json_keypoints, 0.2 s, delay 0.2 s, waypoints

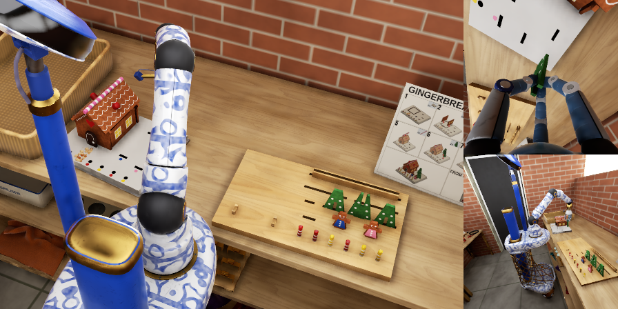R 541 224 974, -5 -1 -100, 99 -10 -5, 3, tips 0 -13 146, 5 4 145, -7 4 145. Base. Camera -697 -444 2216, 65 24 -72, 38 -92 3
{"arm": {"points": [546.4, 224.8, 1094.3, 529.5, 224.9, 975.0, 551.9, 222.7, 974.0], "thumb": [0.0, -13.1, 146.1], "index": [5.2, 4.5, 145.4], "middle": [-6.6, 4.3, 145.1]}, "base": [0.0, 0.0, 0.000]}

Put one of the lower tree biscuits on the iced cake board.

{"arm": {"points": [550.6, 270.7, 1085.1, 536.5, 270.5, 965.5, 556.5, 269.3, 964.9], "thumb": [0.0, -3.3, 141.1], "index": [-5.8, -2.7, 138.3], "middle": [4.0, -2.9, 138.0]}, "base": [0.0, -0.5, 0.000]}
